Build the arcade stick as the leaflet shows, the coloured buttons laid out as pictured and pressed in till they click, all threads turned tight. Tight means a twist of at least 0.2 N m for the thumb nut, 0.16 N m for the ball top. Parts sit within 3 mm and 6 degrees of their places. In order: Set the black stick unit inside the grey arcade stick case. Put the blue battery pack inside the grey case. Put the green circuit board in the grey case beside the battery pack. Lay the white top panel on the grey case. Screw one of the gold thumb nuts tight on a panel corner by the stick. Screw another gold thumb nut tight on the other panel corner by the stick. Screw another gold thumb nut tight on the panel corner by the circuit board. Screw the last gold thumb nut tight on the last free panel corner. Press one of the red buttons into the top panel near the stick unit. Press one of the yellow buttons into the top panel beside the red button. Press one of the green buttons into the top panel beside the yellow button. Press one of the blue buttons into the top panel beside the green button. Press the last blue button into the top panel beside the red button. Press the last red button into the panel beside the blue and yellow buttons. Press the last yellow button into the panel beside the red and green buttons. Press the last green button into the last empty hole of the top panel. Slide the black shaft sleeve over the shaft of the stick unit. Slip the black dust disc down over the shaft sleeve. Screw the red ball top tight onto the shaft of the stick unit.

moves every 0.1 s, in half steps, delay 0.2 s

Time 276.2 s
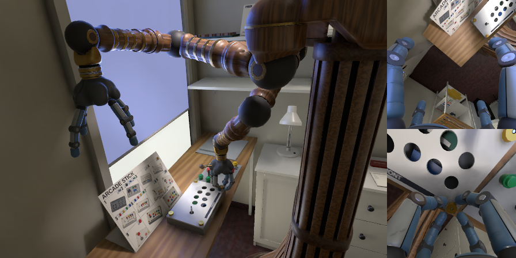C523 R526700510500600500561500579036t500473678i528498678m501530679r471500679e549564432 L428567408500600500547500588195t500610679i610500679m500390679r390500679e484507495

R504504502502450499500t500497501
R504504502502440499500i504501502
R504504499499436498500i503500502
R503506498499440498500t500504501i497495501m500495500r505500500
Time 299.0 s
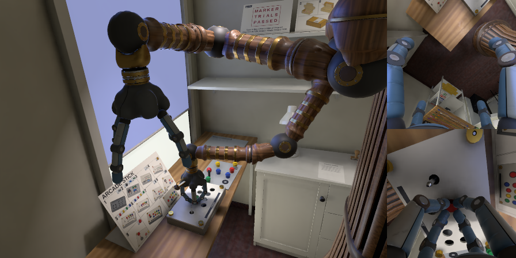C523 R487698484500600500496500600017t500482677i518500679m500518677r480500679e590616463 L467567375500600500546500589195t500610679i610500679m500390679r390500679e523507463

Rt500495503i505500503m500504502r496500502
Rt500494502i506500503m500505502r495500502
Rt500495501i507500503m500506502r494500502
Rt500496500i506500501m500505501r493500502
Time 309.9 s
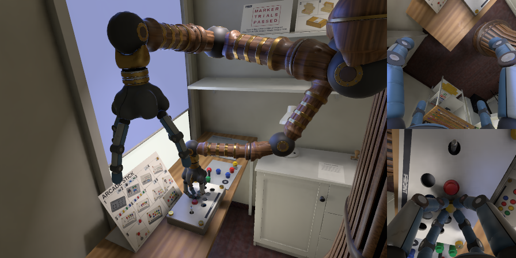C523 R489699495500600500442500581020t500479678i519499677m500519677r480499677e591618471 L467567375500600500546500589195t500610679i610500679m500390679r390500679e523507463

hold
Rt500506497m500496498r506500497
Rt500497502i500502500m499499499r503503499
Rt500494503i503502501m499503501r499503500
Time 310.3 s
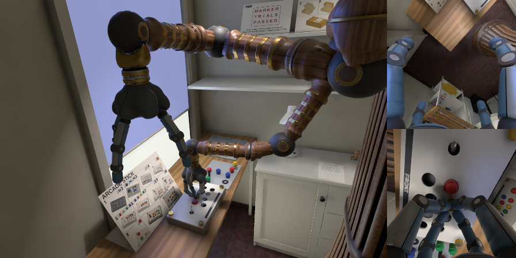C523 R489698495500600500442500581009t500486673i515498675m501514675r483497676e591618471 L467566375500600500547500589195t500610679i610500679m500390679r390500679e523507463

Rt500491504i509502503m499509503r493502502
Rt500490503i512501503m500512503r489502503
Ri510500503m500511503r489501503
Rr494500502
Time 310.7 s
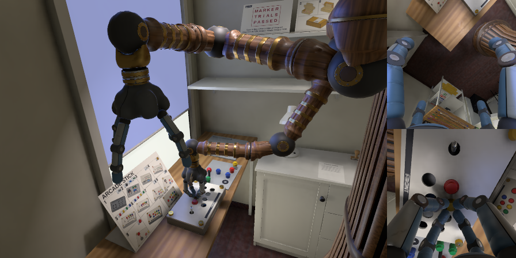C523 R489698495500600500442500581021t500478677i520500677m500519677r480499676e591618471 L467567375500600500547500589195t500610679i610500679m500390679r390500679e523507463

R506494501t500499501m500503501
R504478502
R503460508500502500500t500499500i501500500
R507458536500512500500
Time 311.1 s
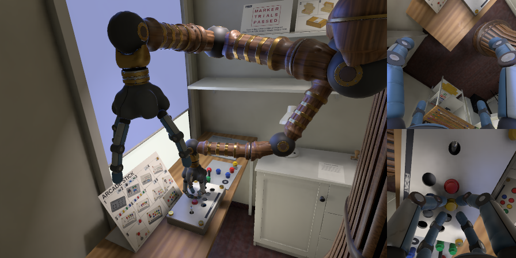C523 R489697495500600500442500581035t500472679i527500679m500528679r472500679e591618471 L467567375500600500547500589195t500610679i610500679m500390679r390500679e523507463

R512468571500522500500
R515484596500530500500
R516494605500534500500e476488526
R518498609500534500500
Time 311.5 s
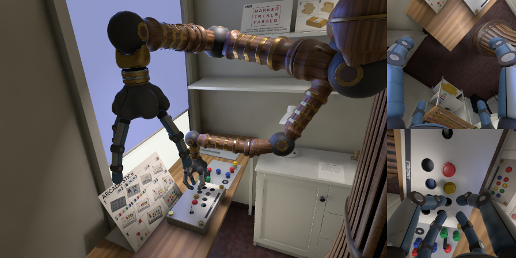C523 R491690506500600500451500587036t500472679i528500679m500528679r472500679e591619473 L467567375500600500546500589195t500610679i610500679m500390679r390500679e523507463

R517498607500534500500
R517498607500536500500
R517500604501534502500
R516514595503530501500
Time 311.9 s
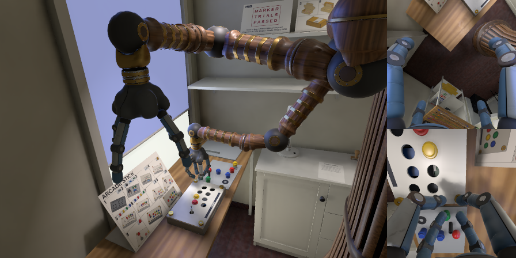C523 R494690529500600499476501597036t500472679i528500679m500528679r472500679e587617479 L467567375500600500547500589195t500610679i610500679m500390679r390500679e523507463

R512528579502526499500
R508538548503516501500
R505538518501506502500
R503524501
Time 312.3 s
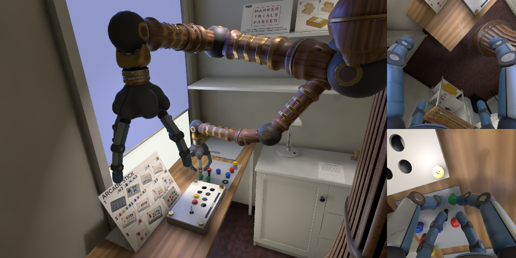C523 R497694548501600499498501600036t500472679i528500679m500528679r472500679e582613488 L467567375500600500546500589195t500610679i610500679m500390679r390500679e523507462

hold
hold
hold
R504512499
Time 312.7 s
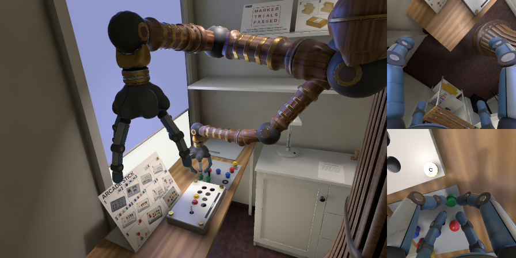C523 R497699549500600499499501600036t500472679i528500679m500528679r472500679e582613490 L467567375500600500547500589195t500610679i610500679m500390679r390500679e523507463

R504524499
R503528501
R502522499
R503512498
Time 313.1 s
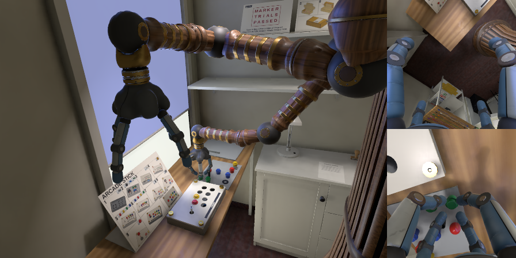C523 R497703549500600500499500600036t500472679i528500679m500528679r472500679e582613491 L467567375500600500547500589195t500610679i610500679m500390679r390500679e523507463

hold
hold
Rt500502500i497500500m500497500r503500500
Rt500504500i495500500m500495500r505500500
